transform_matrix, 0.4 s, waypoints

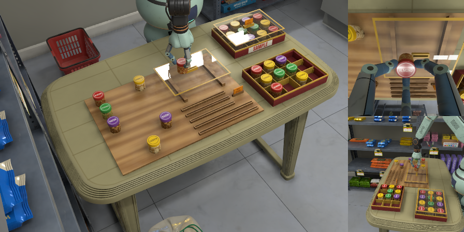R 385 -192 129, -1 -1 -100, 50 87 -1, 39, tips 0 -28 147, 24 14 146, -23 14 146. Base. Camera 1420 -711 1048, -62 28 -73, 47 88 -6
matrix: -0.865 0.501 -0.005 0.385 0.501 0.865 -0.007 -0.192 0.001 -0.009 -1.000 0.129; gripper: 0.039; thumb: 0.000 -0.028 0.147; index: 0.024 0.014 0.146; middle: -0.023 0.014 0.146
base: 0.000 0.000 0.000

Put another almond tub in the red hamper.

matrix: -0.866 0.500 -0.003 0.425 0.500 0.866 -0.001 -0.050 0.003 -0.002 -1.000 0.130; gripper: 0.024; thumb: 0.000 -0.009 0.139; index: 0.003 -0.001 0.135; middle: -0.001 0.000 0.134
